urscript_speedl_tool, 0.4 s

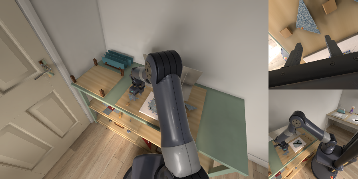R 23 683 532, 1 100 -1, 67 0 74, 56. Base. Head 5 49. Camera 751, 0 75 66, 100 0 0

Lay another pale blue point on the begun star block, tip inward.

speedl(in_tool([0.096, -0.023, 0.026, 0.01, 0.01, -0.41]), a=5)
rq_move(125)
set_base([0.000, 0.000, 0.000])
set_head([0.00, 0.00])
